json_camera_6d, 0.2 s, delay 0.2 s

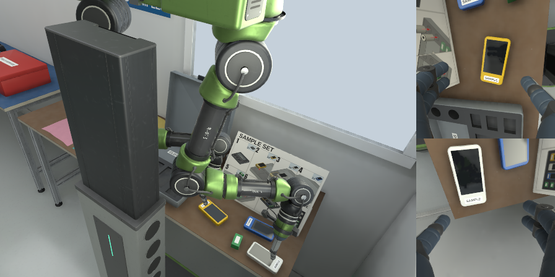R 257 365 979, 10 72 69, 61 -59 53, 100, tips 0 -59 145, 12 58 147, -12 58 146. L 30 218 1123, 16 71 68, -70 57 -43, 99, tips 0 59 146, 12 -58 146, -12 -58 146. Base. Camera 982, 9 -80 -59
{"right": {"position": [0.257, 0.365, 0.979], "rotation": [-0.789, -0.369, 0.492, 0.608, -0.592, 0.530], "gripper": 0.100, "thumb": [0.000, -0.059, 0.145], "index": [0.012, 0.058, 0.147], "middle": [-0.012, 0.058, 0.146]}, "left": {"position": [0.030, 0.218, 1.123], "rotation": [0.695, 0.410, -0.591, -0.702, 0.567, -0.431], "gripper": 0.099, "thumb": [0.000, 0.059, 0.146], "index": [0.012, -0.058, 0.146], "middle": [-0.012, -0.058, 0.146]}, "base": [0.000, 0.000, 0.000]}

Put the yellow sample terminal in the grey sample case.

{"right": {"position": [0.257, 0.365, 0.979], "rotation": [-0.788, -0.370, 0.492, 0.608, -0.593, 0.529], "gripper": 0.100, "thumb": [0.000, -0.059, 0.145], "index": [0.012, 0.059, 0.147], "middle": [-0.012, 0.058, 0.146]}, "left": {"position": [0.029, 0.238, 1.146], "rotation": [0.691, 0.435, -0.577, -0.719, 0.491, -0.492], "gripper": 0.093, "thumb": [0.000, 0.056, 0.146], "index": [0.012, -0.054, 0.146], "middle": [-0.012, -0.054, 0.146]}, "base": [0.000, 0.000, 0.000]}
